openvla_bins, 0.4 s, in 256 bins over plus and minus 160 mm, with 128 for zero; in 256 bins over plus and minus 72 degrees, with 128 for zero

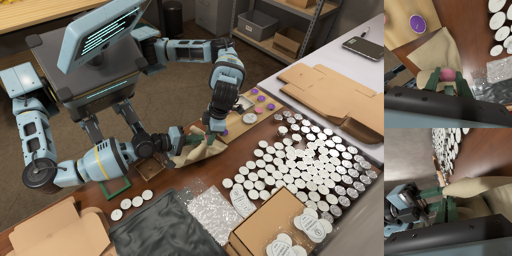R 30 40 867, 92 -8 38, -22 70 68, 3. L 63 36 880, -18 69 70, 6 72 -70, 36. Base. Camera 789, -2 -65 -76

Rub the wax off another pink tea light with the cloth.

128 128 128 128 128 128 9 128 130 127 133 111 111 73 128 128 128
